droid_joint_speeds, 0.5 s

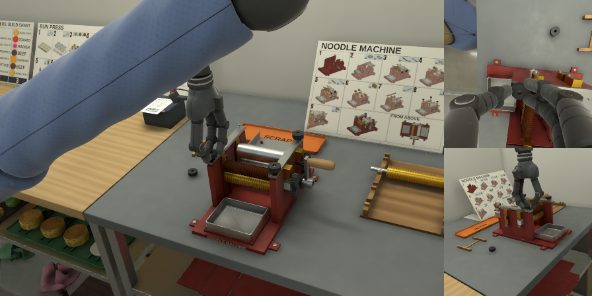R joints 18 119 -24 127 -70 19 150, 430 -645 183, 0 0 -100, 86 -51 0, 18, tips 0 -21 176, 15 19 178, -15 20 178. Torso joints 660. Base. Camera -506 -666 760, 85 -1 -52, -7 -99 -11

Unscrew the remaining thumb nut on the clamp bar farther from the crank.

[-0.06, 0.08, -0.03, 0.01, 0.12, 0.01, -1.80, 0.99, 0.000, 0.012, -0.006, 0.000, -0.010, -0.005, 0.000, -0.011, -0.005, 0.003, 0.000, 0.000, 0.000]
